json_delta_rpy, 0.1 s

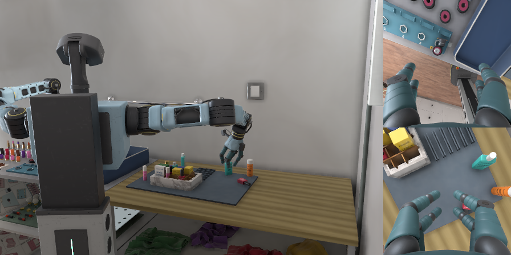R 328 -558 121, 25 23 -94, 65 -76 -1, 23, tips 19 -20 131, 19 19 131, -19 19 131, -19 -19 131. L 508 285 254, 0 0 -100, 0 -100 0, 112, tips 19 66 131, 19 -66 131, -19 -66 131, -19 66 131. Base. Camera -1180 -402 599, 98 1 -20, 0 -100 -2

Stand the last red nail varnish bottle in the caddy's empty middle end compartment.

{"right": {"position": {"x": -4.5, "y": -17.2, "z": -5.4}, "rotation": {"roll": 4.0, "pitch": -5.1, "yaw": -1.5}, "grip": 0.21}}
